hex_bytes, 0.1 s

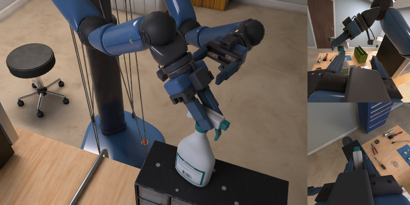R 128 491 425, 53 70 -48, -67 0 -74, 28. L 133 483 584, -68 3 -73, -73 0 68, 80. Camera 1842, 0 72 70, 100 -1 0

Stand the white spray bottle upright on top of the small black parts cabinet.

8018008007FA7E27FAFF080080080080080080024F
